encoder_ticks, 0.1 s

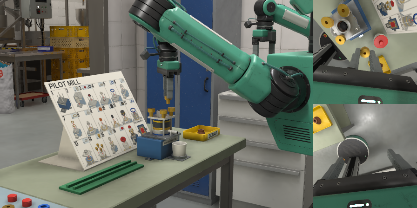R joints 123 60 -86 118 122 -110 65, 417 -285 304, -1 0 -100, 0 -100 0, 110. L joints 136 39 -125 111 122 -77 118, 515 190 199, 0 -1 -100, 87 -49 0, 23. Torso joints 577. Camera -549 1366 440, 68 -71 -17, -72 -69 0
3451,2730,1070,3393,3434,794,2782,110,3596,2492,629,3309,3438,1173,3389,23,577

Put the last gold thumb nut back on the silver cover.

3451,2731,1070,3393,3433,794,2782,110,3630,2538,614,3307,3443,1137,3615,0,578
